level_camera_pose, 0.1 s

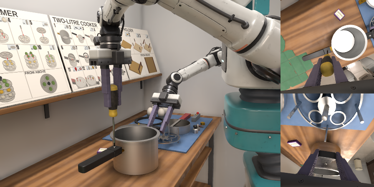R 56 312 983, -38 71 -59, 84 0 -55, 53. L -91 151 758, -1 100 0, 71 1 71, 29. Base. Camera 412, 0 16 99, 100 3 0
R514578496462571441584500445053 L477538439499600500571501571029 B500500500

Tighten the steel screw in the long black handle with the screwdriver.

R514578496462571441584500445043 L477539439500600501596499528000
